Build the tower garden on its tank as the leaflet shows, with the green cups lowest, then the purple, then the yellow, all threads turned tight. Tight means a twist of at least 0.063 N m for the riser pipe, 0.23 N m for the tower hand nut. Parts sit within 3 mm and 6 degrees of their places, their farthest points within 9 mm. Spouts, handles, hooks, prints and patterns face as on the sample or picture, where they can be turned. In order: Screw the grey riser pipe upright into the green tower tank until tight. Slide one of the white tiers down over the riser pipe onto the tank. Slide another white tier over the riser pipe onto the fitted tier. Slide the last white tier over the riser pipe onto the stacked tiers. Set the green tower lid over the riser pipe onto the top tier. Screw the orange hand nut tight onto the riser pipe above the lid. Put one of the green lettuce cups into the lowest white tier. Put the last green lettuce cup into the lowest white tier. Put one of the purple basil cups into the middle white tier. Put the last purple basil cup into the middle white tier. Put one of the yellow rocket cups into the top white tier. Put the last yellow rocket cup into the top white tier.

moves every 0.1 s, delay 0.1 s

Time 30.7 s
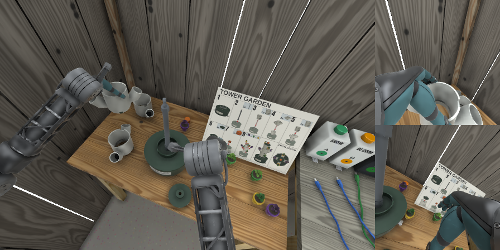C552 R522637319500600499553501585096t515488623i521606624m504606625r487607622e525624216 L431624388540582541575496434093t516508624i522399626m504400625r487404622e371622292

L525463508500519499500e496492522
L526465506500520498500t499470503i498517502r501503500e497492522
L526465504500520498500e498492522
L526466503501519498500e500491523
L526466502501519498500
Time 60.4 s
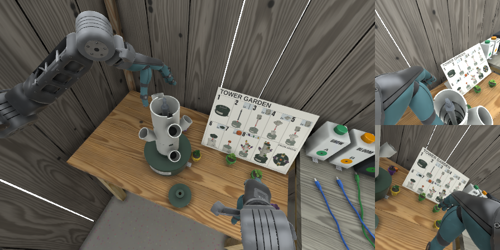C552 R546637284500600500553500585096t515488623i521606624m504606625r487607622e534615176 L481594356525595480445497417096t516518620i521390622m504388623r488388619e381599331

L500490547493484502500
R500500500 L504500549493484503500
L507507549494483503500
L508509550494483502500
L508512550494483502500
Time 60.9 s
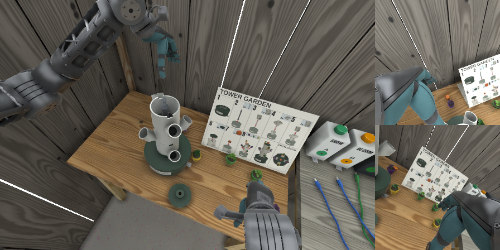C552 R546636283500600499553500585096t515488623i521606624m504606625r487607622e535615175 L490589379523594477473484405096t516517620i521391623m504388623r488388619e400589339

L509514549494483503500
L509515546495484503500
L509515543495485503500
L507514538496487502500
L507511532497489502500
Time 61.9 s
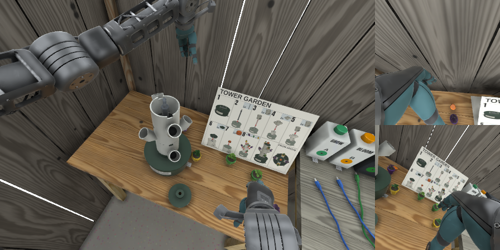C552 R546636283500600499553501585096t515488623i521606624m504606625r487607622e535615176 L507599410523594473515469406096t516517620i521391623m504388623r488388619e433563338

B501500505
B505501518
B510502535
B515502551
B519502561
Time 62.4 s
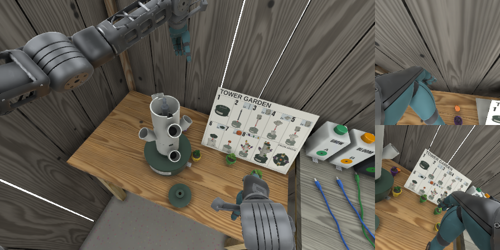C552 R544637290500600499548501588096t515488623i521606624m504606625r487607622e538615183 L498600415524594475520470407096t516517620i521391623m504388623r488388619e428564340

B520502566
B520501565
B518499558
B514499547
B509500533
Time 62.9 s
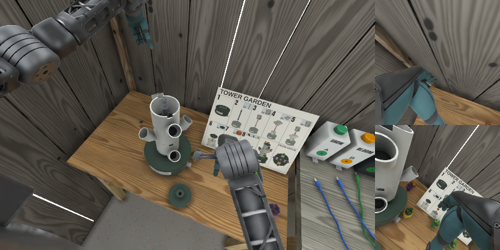C552 R530636325500600499525501597096t515488623i521606624m504606625r487607622e552615221 L454599434530594482542470415096t516517620i521391623m504388623r488388619e404564343

B504499516
hold
hold
hold
hold
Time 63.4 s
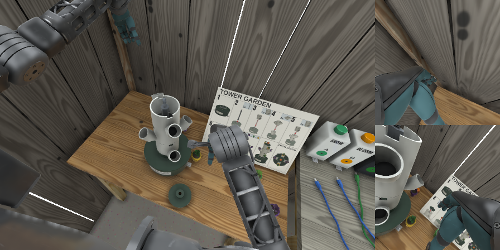C552 R527636330500600499521501598096t515488623i521606624m504606625r487607622e553615225 L447599435531594483546469417096t516517620i521391623m504388623r488388619e401564343

hold
hold
hold
hold
hold
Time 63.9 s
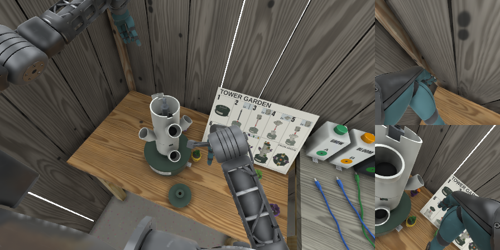C552 R527636330500600499521501598096t515488623i521606624m504606625r487607622e553615225 L446599436531594483546470417096t516517620i521391623m504388623r488388619e401564343

R500501500 L500501500
R500505500e500505500 L500505500e500505500
R500512500e500512500 L500512500e500512500
R500518500e500518500 L500519500e500518500
R500523500e499520499 L500523500e500522500
R500525500e499521498 L500524500e500523500
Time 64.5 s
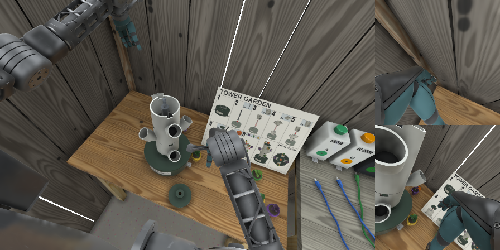C552 R527643330500600499521500598096t515488623i521606624m504606625r487607622e552619225 L446606436531594483546470417096t516517620i521391623m504388623r488388619e401568343

R500523499e500521499 L500523500e500522500
R500522500e500521499 L500522500e500522500
R500520500e500520500 L500519500e500521500
R500519500e500520500 L500519500e500520500
R500519500e500520501 L500519500e500519500
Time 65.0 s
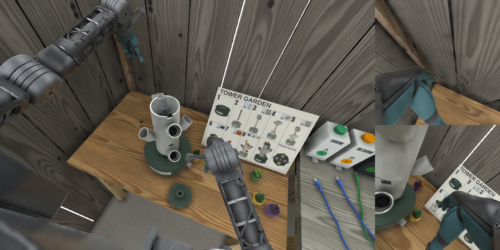C552 R527656330500600499521501598096t515488623i521606624m504606625r487607622e552633224 L446619436531594483546470417096t516517620i521391623m504388623r488388619e402583343

R500520500e500520500 L500520500e499520500
R500519500e500520500 L500519500e499520500
R500520500e500520500 L500520500e500520500
R500519500e500520500 L500520500e500520500
R500519500e500520501 L500519500i501497498e500519500
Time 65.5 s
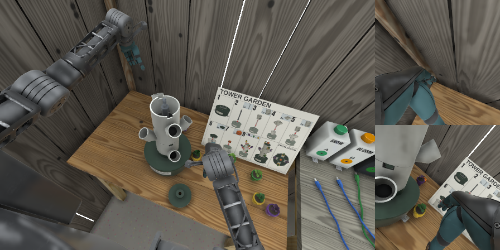C552 R527666330500600499521501598096t515488623i521606624m504606625r487607622e552642224 L446629436531594483546470417096t516517620i521391623m504388623r488388619e401591343

R500515500e501520502 L500515500e500517501
R500509500e501514503 L500508500e500512501
Li500496498
hold
hold
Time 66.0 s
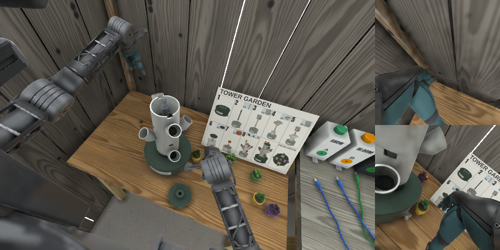C552 R527671330500600499521501598096t515488623i521606624m504606625r487607622e553650225 L446634436531594483546470417096t516517620i521392623m504388623r488388619e401599343

hold
hold
hold
Ri501500500r500494501
R500500500i502500500m501500500r500467498
Rm502500500r502439474
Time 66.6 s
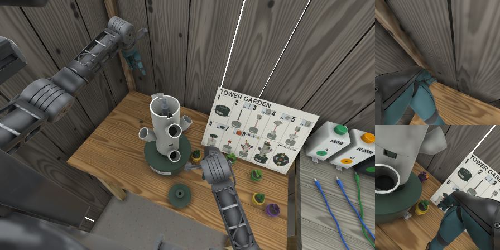C552 R527671330500600499521501598096t515488623i522605624m504606625r487602622e553650225 L446634436531594483546470417096t516517620i521392623m504388623r488388619e401599343

Ri502500500r502445453
Rr505471451
Rr502493473
hold
Rr500500495
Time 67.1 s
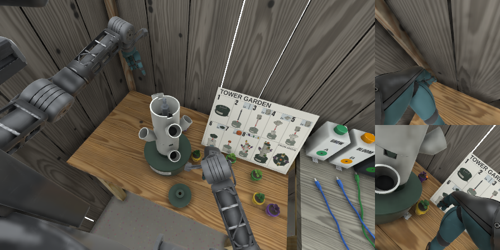C552 R527671330500600499521501598096t515488623i524605624m506606625r491540570e553650225 L446634436531594483546470417096t516517620i521392623m504388623r488388619e401599343

R500502499500497500500t500510501i500486501m500489500
R498506497499492500500t500512501i500485501m500488500
R497508495498487500500t500514501i500487500m500488500
R494508493498483501500t500512500i500491500m500488500
R492508491499482501500t500506500i500495500m500489500
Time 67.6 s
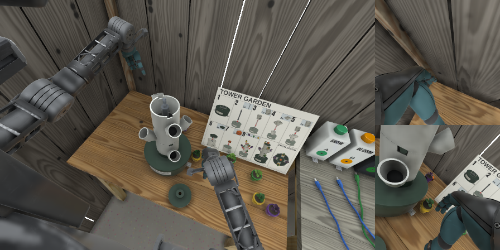C552 R526674328500600498506502600075t515502624i524589625m506593625r490540566e555648223 L446634436531594483546470417096t516517620i521392623m504388623r488388619e401599343

R491506490499481501500t500505500i500496500m500495500
R491504490499481502500t500504500
R491503491499481502500t501516499i499493500m500494499r500500498
R490503491499481501500t500504500i500498500m500497500r499500500
R489502491499481501500t500498500i500501500m500499500
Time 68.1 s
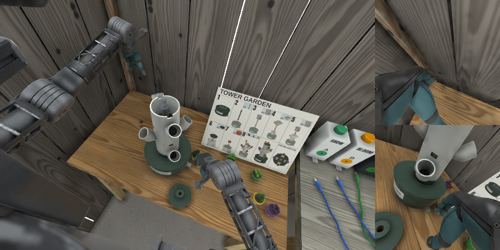C552 R521676323499600495470504595052t516515624i523581625m506583625r490540565e564640220 L446634436531594483546470417096t516517620i521392623m504388623r488388619e401599343

R489502491499482502500r500500501
R490502491500482502500
R490501491500481501500
R490500490500481501500
R489500490500481502500
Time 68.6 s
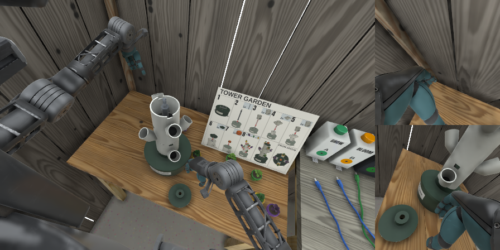C552 R515677318499600494439504579059t515510624i524584625m506583625r490540566e570633222 L446634436531594483546470417096t516517620i521392623m504388623r488388619e401599343

R489501490500481501500
R489501491500481501500
R489501491500481501500e501501507
R490501491501482501500
R489501491501482501500
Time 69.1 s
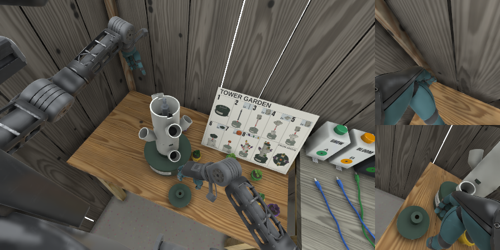C552 R509678313499600495415502552059t515510624i524584625m506583625r490540566e573631226 L446634436531594483546470417096t516517620i521391623m504388623r488388619e401599343

R489502490501481501500
R489502491501481501500
R489503491501481501500
R489504491501481500500
R490506492502481500500
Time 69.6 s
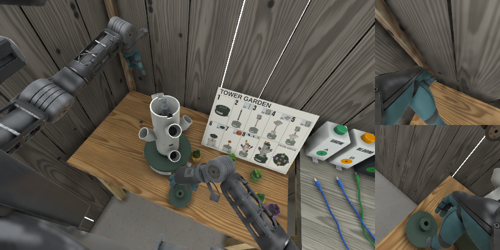C552 R503679307499600497402500518059t515510624i524584625m506583625r490540566e573632231 L446634436531594483546470417096t516517620i521391623m504388623r488388619e401598343

R491509493502482500500
R494511494502483500500
R496510497501486500500
R498507499501490500500
R499504500
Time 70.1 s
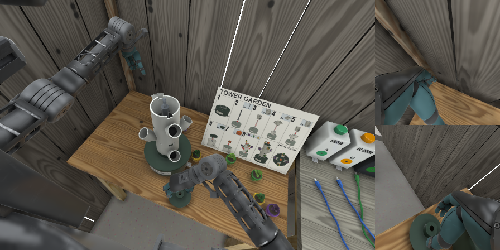C552 R499684305500600500401500488059t515510624i524584625m506583625r490540566e571635236 L446634436531594483546470417096t516517620i521391623m504388623r488388619e401598343

R501501500500499499500
R501500500
hold
R500503500t500506500i500495500m500495500
R502510499
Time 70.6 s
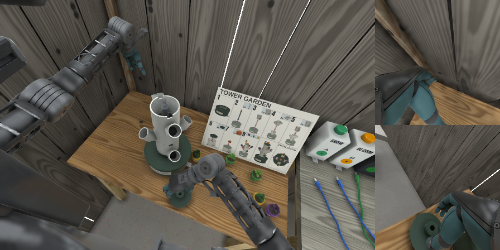C552 R500684305500600500401500485058t515510624i524584625m506583625r490540566e571636237 L446634436531594483546470417096t516517620i521391623m504388623r488388619e401598343

R503515499i500495500m500495500
R502515499t500504500i500495500m501495500
R500511500t500504500i500495500m501495500
R500506500t500504500i500495500m500495500
Rt500504500i500495500m500495500
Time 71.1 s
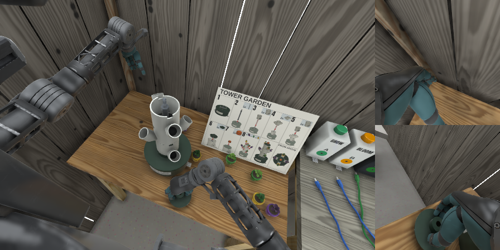C552 R500691304500600500401500485043t515517624i524575626m507575625r490540566e570637236 L446634436531594483546470417096t516517620i521391623m504388623r488388619e401598343

Ri500495500
Rt500505500i500494500m500495500
Rt500505500i500494500m500495500
Rt500505500i500493500
Rt500506499i500493499m500495500 Li500497498
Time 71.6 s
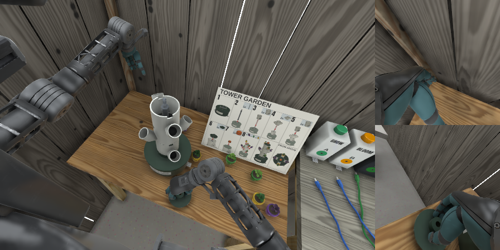C552 R500690304500600500401500485033t515521625i524571626m507569625r490540566e570637236 L446634436531594483546470417096t516517620i521391623m504388623r488388619e401599343

Rt500506499i499491499m500495500 Li500497498
Rt500501500i499491499m500495500 L500500500
Rm499500500
Ri500492499m500501500
Ri500492499
R502496499
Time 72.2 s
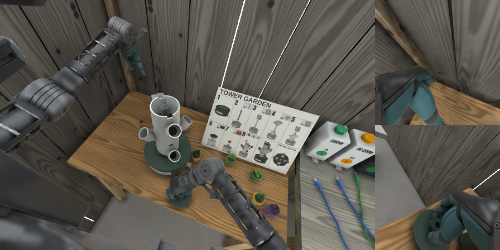C552 R500690304499600500401499485030t515521625i524565626m506567625r490540566e570637236 L446634436531594483546470417096t516517620i521392623m504388623r488388619e401598343

R503480499t500505499i499496499m500499500
R504462500499499499500t500511498i499497499m500497499r500500499
R507450500498498498500t500513497i499496498m500494498r500500497e510489509
R509446499498497498500t500511497i499495498m500494498e510488511
R510446499499497498500t500501501i500497501m500497501r500500501
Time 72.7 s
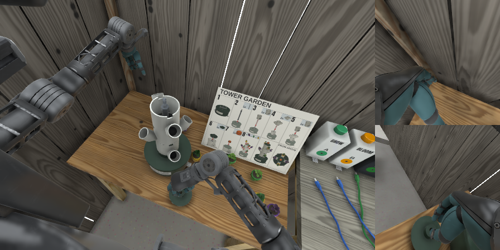C552 R502676304501600499401501484016t515530623i524558625m507564624r490540565e573633238 L446634436531594483546470417096t516517620i521392623m504388623r488388619e401598343

R511446501499498498500m500498501
R510446503498499498500t500498502i501498501m500498501
R509446505498499499500t500502501i500495500m500496501
R508446507499499499500t500504500m500496500
R506446510t500505500m500495500e503486532
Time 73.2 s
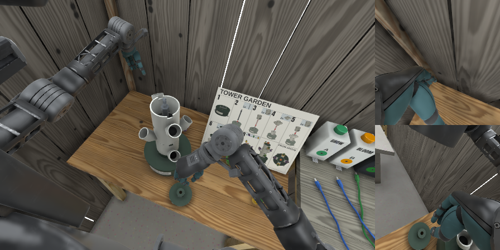C552 R507646305505600497402504481009t515532624i524553626m507559625r490540566e578626248 L446634436531594483546470417096t516517620i521392623m504388623r488388619e401598343

R503447513499499500500t500505500m500494500e505479536
R501448515t500504500e506471536
R499449518t500505500m500496500e503468537
R495450522t499505500e498468540
R491452525501501500500e494468540
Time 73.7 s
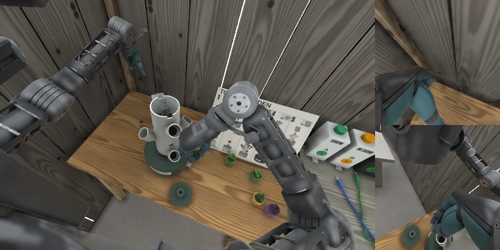C552 R509616313505600496402504479000t516539624i524551626m507551626r490540566e580613266 L446634436531594483546470417096t516517620i521392623m504388623r488388619e401598343

R488454529501501501500t500506498i499496499m499496498e489470541
R485457532501501501500t501507497r500500497e486470539
R481462535501502501500t500503499i500498499m500498499e481471539
R477468538502502502500t500503499r500500497e476476538
R473476540502502502500i500499499r500501498
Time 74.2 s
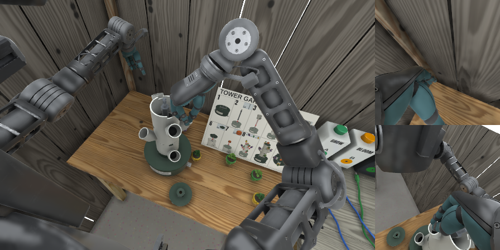C552 R501592329504600497402503481000t515541624i524549625m506550625r490540563e573596289 L446634436531594483546470417096t516517620i521392623m504388623r488388619e401598343

R470484542502502502500t501504499
R471496538502502502500i500501500
R478511528t501504499r500500501
R487516516502501501500
R495510507
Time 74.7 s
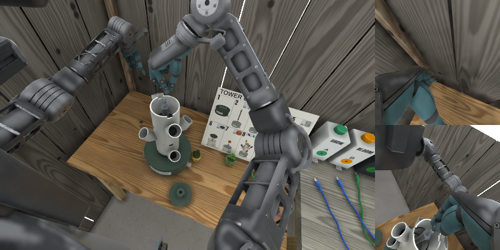C552 R487587349501600499401501484000t515540625i523548625m507550625r490541562e558591304 L446634436531594483546470417096t516517620i521392623m504388623r488388619e402599343

R499503502
hold
hold
hold
hold
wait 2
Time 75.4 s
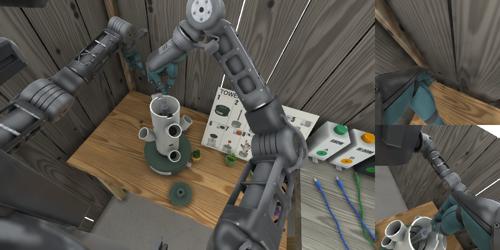C552 R485589351500600500401500485000t515540625i523548625m507550625r490541563e557592305 L446634436531594483546470417096t516517620i521392623m504388623r488388619e402599343

hold
Rt500503498
hold
Rt500504498
Rt501505499i501503501r500500499
R503504491500500501500t500501500i502509502m500503500r500499500
R507511476500499501500t500487501i503519503m501517502r500499501
R510520464501498501500t500473500i502531501m501527501r500499503 Li500496498
R512526458501498502500t501472500i500530499m499527500r500500503e529521466
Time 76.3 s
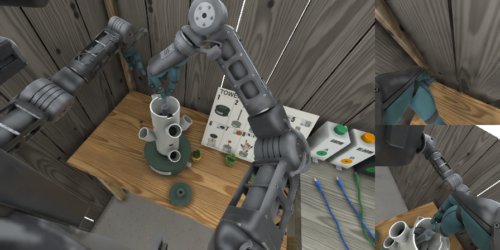C552 R487591346500600500401500484001t514538624i524553627m507555626r490540563e561595302 L446634436531594483546470417096t516517620i521392623m504388623r488388619e401599343

R513531457500498502500i499519498m499519499e530521460
R513535458500498502500i498509498e527521457
R511539462500498502500i499503499r500500501e525518455
R510541465t500499500
R510544469500499501500
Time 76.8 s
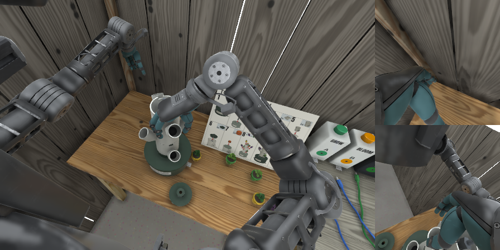C552 R493609324496600502402497481058t515510624i524583626m506584626r490540566e576606280 L446634436531594483546470417096t516517620i521392623m504388623r488388619e401599343

R510546473
R508548477
R507550481
R506552485
R505553489499501499500
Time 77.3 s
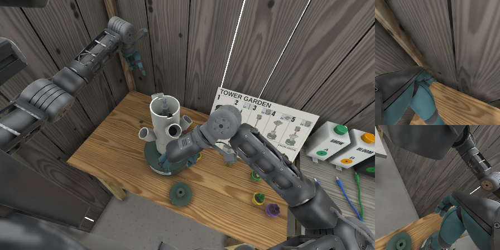C552 R498635310495600502402496480059t515509624i524584625m506584626r490540566e584609256 L446634436531594483546470417096t516517620i521392623m504388623r488388619e401599343

R504554493
R503554496499502499500
R502554498499502498500
R501554500500502498500
R500549502500502498500
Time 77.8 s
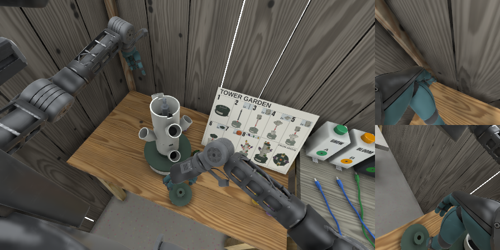C552 R501665306498600501402498482059t515509624i524584625m506584626r490540566e584614247 L446634436531594483546470417096t516517620i521392623m504388623r488388619e401599343

R500540502499502498500
R500525501
R500510500 L500500500
hold
hold
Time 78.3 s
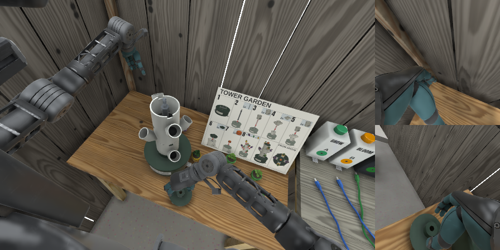C552 R501683306500600499401500485059t515509624i524584625m506584626r490540566e581621246 L446634436531594483546470417096t516517620i521392623m504388623r488388619e401599343

hold
hold
R501508500500501500500t500506500i500495500m500495500e500499501
R501515500
R500516499i500495500m500495500
R499514499t500504500i500495500m500494500
